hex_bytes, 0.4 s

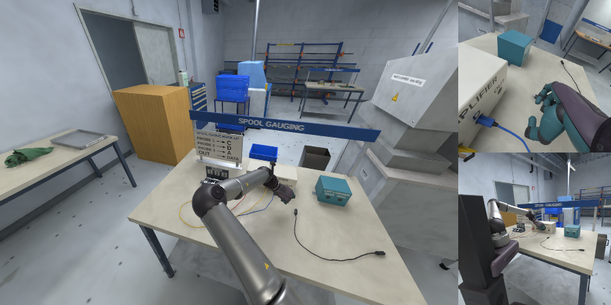R 295 668 565, 11 95 28, 93 0 -36, 16, tips 17 25 107, 17 68 107, 7 43 74, -10 40 66, -22 40 59. Base. Camera 745, 0 55 83, 100 0 0

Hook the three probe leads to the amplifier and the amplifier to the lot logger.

605B2590F7FA80282FD71800800800800800800800800800800800800800800800800800800
